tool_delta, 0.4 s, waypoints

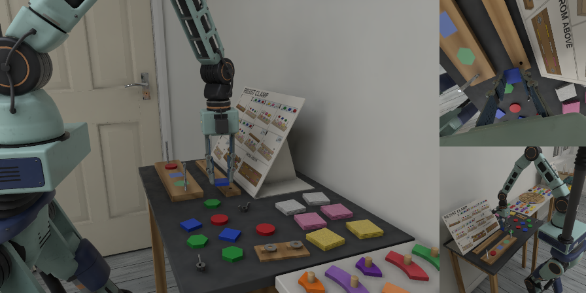R -6 322 881, 0 100 0, 99 0 16, 37. Base. Camera 386, -1 26 96, 100 3 0

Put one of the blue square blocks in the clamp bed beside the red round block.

R615410489500500486494 B500500500
